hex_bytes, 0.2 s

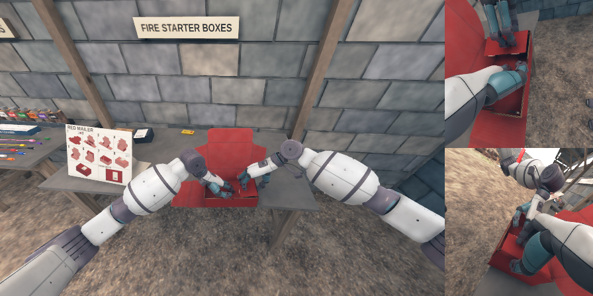R 141 581 440, -12 99 1, -99 -12 0, 47, tips 23 24 153, 30 91 154, 6 92 153. L -54 643 409, -19 94 -27, -81 -30 -50, 50, tips 79 -114 85, 38 -177 119, 5 -192 123. Base. Camera 1455, 0 62 79, 100 0 0

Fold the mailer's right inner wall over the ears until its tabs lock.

7FF7FA80D7CB7F97FFA308007C280E8018128098008118068068048008008008009687EC81181F800800800808814813800800800
